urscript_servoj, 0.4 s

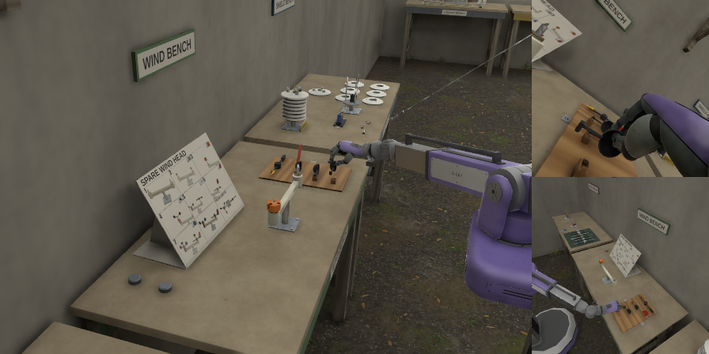R joints 50 76 177 83 -44 -94, 669 -494 91, 61 -5 -79, 79 -8 61, 0, tips 15 41 121, 24 56 121, 6 53 122, -8 29 64, -17 31 56. Torso joints 693. Base. Camera 226 1351 938, 33 -84 -44, -93 -38 2
servoj([0.8767, 1.3238, 0.177, 1.4408, -0.7605, -1.6389])
rq_move(255)
set_thumb([0.015, 0.041, 0.121])
set_index([0.024, 0.056, 0.121])
set_middle([0.006, 0.053, 0.122])
set_ring([-0.008, 0.029, 0.064])
set_little([-0.017, 0.031, 0.056])
set_torso([0.693])
set_base([0.000, 0.000, 0.0000])

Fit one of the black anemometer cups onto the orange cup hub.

servoj([0.6972, 1.3955, 0.092, 0.8119, -0.4582, -0.9288])
set_thumb([0.017, 0.058, 0.113])
set_index([0.021, 0.045, 0.117])
set_middle([0.006, 0.045, 0.118])
set_ring([-0.009, 0.029, 0.063])
set_little([-0.017, 0.031, 0.057])
set_base([0.000, 0.000, -0.0001])
